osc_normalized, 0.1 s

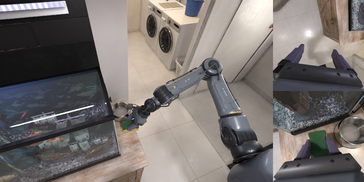R 501 -446 936, 60 5 -80, 9 -100 0, 51. L 517 18 1132, 8 -12 -99, -21 -97 10, 94. Base. Camera 526 -55 1670, -10 -66 -75, -99 12 3

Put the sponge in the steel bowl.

[-0.001, -0.028, 0.015, 0.000, 0.000, 0.000, -0.05, 0.000, 0.000, 0.000, 0.000, 0.000, 0.000, -1.00, 0.000, 0.000, 0.000]
